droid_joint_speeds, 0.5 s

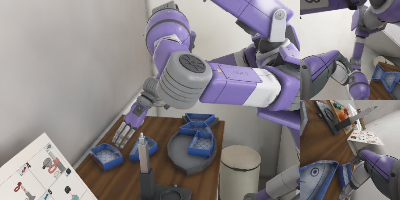R joints 97 21 -76 90 57 -46 -29, 592 88 883, 53 4 -85, 3 100 6, 96, tips 15 -13 123, 21 106 124, 4 106 125, -13 107 122. L joints 138 43 -76 114 133 -57 -50, 384 -25 1172, 25 -37 -90, 46 86 -22, 16, tips 15 -31 125, 21 -63 125, 4 -62 125, -13 -63 121. Torso joints 381. Base. Camera 206 916 1417, 29 -87 -39, -96 -28 -8

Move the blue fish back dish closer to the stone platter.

[0.05, -0.46, 0.01, -0.52, -0.67, -0.28, 0.73, 0.00, 0.000, 0.000, 0.000, 0.000, 0.000, 0.000, 0.000, 0.000, 0.000, 0.000, 0.000, 0.000, 0.00, 0.00, 0.00, 0.00, 0.00, 0.00, 0.00, 0.83, 0.000, 0.000, 0.000, 0.000, 0.000, 0.000, 0.000, 0.000, 0.000, 0.000, 0.000, 0.000, 0.002, 0.000, 0.000, 0.000]
